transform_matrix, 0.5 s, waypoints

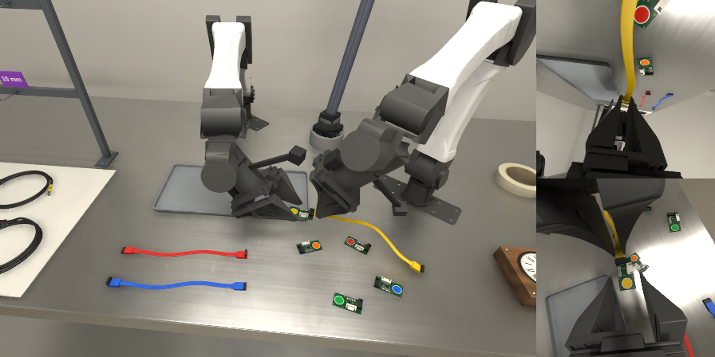R 354 139 79, -27 56 -78, 90 44 0, 44. L 328 185 81, 28 -60 -75, 90 44 -1, 13. Camera 713 364 512, -59 -49 -65, -65 76 2
right matrix: -0.344 0.899 -0.271 0.354 0.702 0.438 0.561 0.139 0.623 0.002 -0.782 0.079; gripper: 0.044
left matrix: -0.342 0.896 0.284 0.328 0.667 0.444 -0.598 0.185 -0.662 -0.015 -0.749 0.081; gripper: 0.013

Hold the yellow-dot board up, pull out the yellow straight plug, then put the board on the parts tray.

right matrix: -0.346 0.898 -0.271 0.354 0.701 0.439 0.561 0.139 0.623 0.004 -0.782 0.077; gripper: 0.028
left matrix: -0.342 0.895 0.285 0.328 0.666 0.445 -0.598 0.186 -0.662 -0.015 -0.749 0.082; gripper: 0.004
